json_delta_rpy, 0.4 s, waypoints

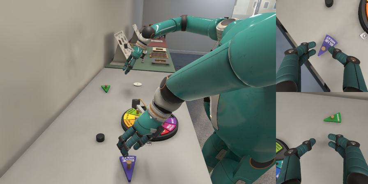R 515 -280 149, 46 9 -88, 19 -98 -1, 32, tips 0 -25 145, 12 24 146, -12 24 146. L 416 278 86, 43 -9 -90, -66 -71 -25, 32, tips 0 25 145, 12 -24 147, -12 -24 147. Base. Camera 377 701 460, 6 -91 -41, -99 -9 5

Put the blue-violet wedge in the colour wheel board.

{"right": {"position": {"x": 0.3, "y": -0.4, "z": -0.9}, "rotation": {"roll": 0.0, "pitch": 0.1, "yaw": 0.0}, "thumb": {"thumb_x": 0.0, "thumb_y": 0.1, "thumb_z": -0.3}, "index": {"index_x": 0.0, "index_y": 0.8, "index_z": -0.1}, "middle": {"middle_x": 0.0, "middle_y": 0.1, "middle_z": -0.1}}, "left": {"position": {"x": 0.4, "y": 1.5, "z": -9.2}, "rotation": {"roll": 0.3, "pitch": 0.3, "yaw": 0.5}, "thumb": {"thumb_x": 0.0, "thumb_y": 0.4, "thumb_z": 0.2}, "index": {"index_x": 0.0, "index_y": -0.3, "index_z": 0.1}, "middle": {"middle_x": 0.0, "middle_y": -0.1, "middle_z": 0.2}}, "base": {"forward": -0.1, "left": -0.2, "turn_left": 0.0}}
